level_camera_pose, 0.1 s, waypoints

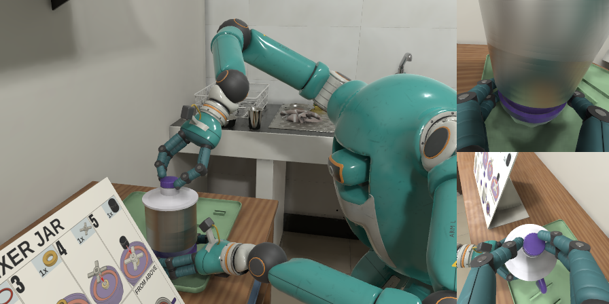R -114 327 814, -53 70 -48, -78 -17 60, 26, tips 0 -23 145, 12 15 145, -12 26 147. L -111 496 810, -78 26 57, 58 -7 81, 96, tips 0 58 146, 12 -56 147, -12 -54 147. Base. Camera 533, 0 32 95, 100 0 0
R472582454447570452422483560026t500500500i500500500m500500500 L472624452422526557558493581096t500500500i500500500m500500500 B500500500

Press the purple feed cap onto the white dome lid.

R472583453447570452422483560000t500530486i500483493m500470488 L472624452422526557558493581082t500472500i500522500m500520500
